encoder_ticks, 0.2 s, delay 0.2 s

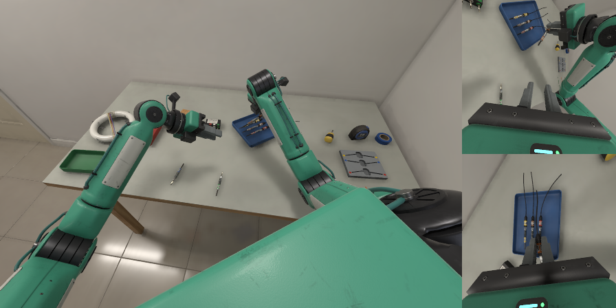R joints 30 23 -5 99 4 -110 -105, 645 -437 944, 29 -35 -89, -94 -26 -20, 11. L joints 49 2 -49 87 75 -75 -156, 556 -189 1010, -13 -79 -60, -53 -46 72, 24. Torso joints 677. Camera 125 -35 1463, 57 -28 -77, -44 -90 0
2394,2315,1990,3170,2091,800,855,11,2606,2076,1495,3042,2901,1198,278,24,677

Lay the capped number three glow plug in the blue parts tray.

2481,2324,1953,2962,2024,780,893,0,2606,2077,1495,3042,2902,1197,277,24,678
